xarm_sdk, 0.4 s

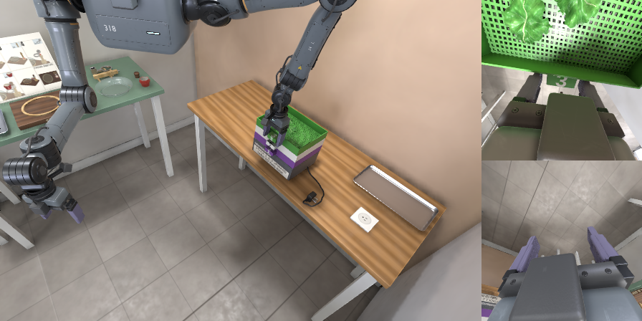R 516 -147 159, 0 0 -100, 0 -100 0, 94. L 63 492 182, 0 0 -100, 71 70 0, 70. Base. Camera 872 386 876, -69 -1 -73, -10 99 7
right.set_servo_cartesian([516.1, -147.5, 159.5, -180.0, 0.0, 0.0])
right.set_gripper_position(850)
left.set_servo_cartesian([62.8, 492.1, 181.8, -180.0, 0.1, 134.7])
left.set_gripper_position(636)
base.move(0.0, 0.0, 0.0)

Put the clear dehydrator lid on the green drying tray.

right.set_servo_cartesian([516.0, -147.5, 159.6, -180.0, 0.0, 0.0])
left.set_servo_cartesian([61.8, 492.2, 202.8, -180.0, 0.1, 134.7])
